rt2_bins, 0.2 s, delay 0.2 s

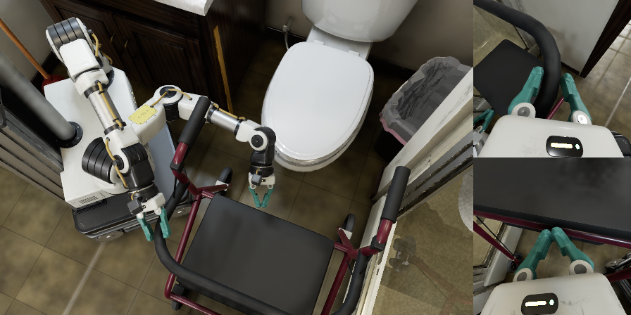R 427 -391 542, -30 -76 -58, -95 31 8, 0. L 147 -427 741, 0 -85 -53, -91 22 -35, 27. Camera 298 -684 1687, 9 37 -93, 94 -33 -4

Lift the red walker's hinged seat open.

0 124 124 128 128 128 128 254 128 128 128 128 128 128 255
